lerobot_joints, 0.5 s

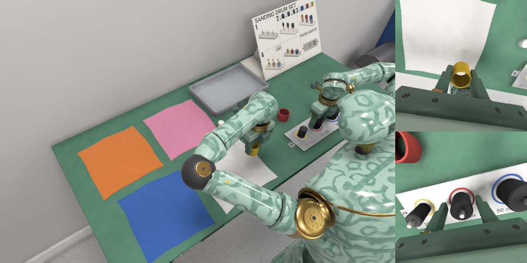R joints 123 58 -90 135 -115 114 -140, 420 -217 39, 0 0 -100, 0 -100 0, 58. L joints 137 42 -90 123 155 -115 120, 431 146 122, -1 0 -100, 0 -100 0, 36. Torso joints 131. Base. Camera 27 675 958, 53 -38 -76, -58 -82 0
{"right_j1.pos": 122.7, "right_j2.pos": 58.1, "right_j3.pos": -89.9, "right_j4.pos": 135.1, "right_j5.pos": -115.4, "right_j6.pos": 113.7, "right_j7.pos": -140.0, "right_grip.pos": 53, "left_j1.pos": 137.0, "left_j2.pos": 41.6, "left_j3.pos": -90.4, "left_j4.pos": 123.2, "left_j5.pos": 154.7, "left_j6.pos": -114.5, "left_j7.pos": 120.3, "left_grip.pos": 33, "t1.pos": 130.6, "forward.pos": 0.0, "left.pos": 0.0, "turn_left.pos": 0.0}

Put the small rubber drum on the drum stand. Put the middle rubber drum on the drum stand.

{"right_j1.pos": 126.7, "right_j2.pos": 57.4, "right_j3.pos": -88.0, "right_j4.pos": 133.3, "right_j5.pos": -112.2, "right_j6.pos": 117.4, "right_j7.pos": -142.5, "right_grip.pos": 53, "left_j1.pos": 137.0, "left_j2.pos": 41.7, "left_j3.pos": -90.4, "left_j4.pos": 123.2, "left_j5.pos": 154.7, "left_j6.pos": -114.5, "left_j7.pos": 120.3, "left_grip.pos": 29, "t1.pos": 130.7, "forward.pos": 0.0, "left.pos": -0.1, "turn_left.pos": 0.0}
